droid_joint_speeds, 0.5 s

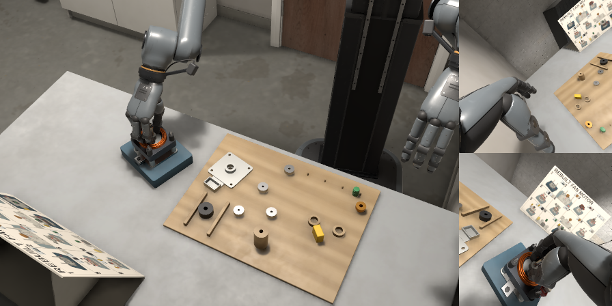R joints -30 60 1 107 36 -37 34, 424 -527 97, 3 1 -100, 96 -26 2, 15, tips 16 32 123, 25 63 124, 6 63 124, -14 43 56. L joints 24 8 -24 123 10 -103 17, 522 61 316, 0 0 -100, -93 36 0, 96, tips 17 13 122, 29 -106 123, 6 -107 125, -18 -107 121. Torso joints 776. Base. Camera 1204 -129 1038, -62 -16 -77, -22 98 -3

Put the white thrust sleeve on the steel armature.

[-0.04, 0.03, 0.05, 0.05, 0.03, -0.02, 0.01, 0.74, 0.000, -0.004, 0.000, 0.000, 0.005, 0.000, 0.000, 0.000, 0.000, 0.000, 0.000, 0.000, 0.00, 0.00, 0.00, 0.00, 0.00, 0.00, 0.00, 0.00, 0.000, 0.000, 0.000, 0.000, 0.000, 0.000, 0.000, 0.000, 0.000, 0.000, 0.000, 0.000, 0.000, 0.000, 0.000, 0.000]
